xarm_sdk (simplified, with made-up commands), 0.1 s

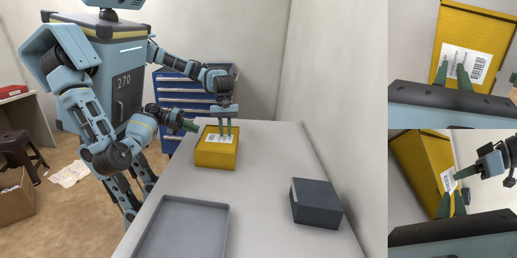R 382 -12 115, 95 0 -30, 30 -1 95, 10. L 509 -3 101, 9 -24 -97, -100 1 -10, 21. Base. Camera 595 -809 518, -24 87 -44, 97 25 -5
right.set_servo_cartesian([382.3, -11.9, 115.1, 107.7, -0.6, 89.8])
right.set_gripper_position(77)
left.set_servo_cartesian([508.8, -3.3, 101.1, -174.2, -13.8, -92.0])
left.set_gripper_position(162)
base.move(0.0, 0.0, 0.0)

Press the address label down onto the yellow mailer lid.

right.set_servo_cartesian([355.9, -24.2, 127.1, 107.7, -0.6, 89.8])
right.set_gripper_position(386)
left.set_servo_cartesian([469.0, -3.0, 108.2, -181.0, -14.3, -90.4])
base.move(0.1, 0.1, 0.0)
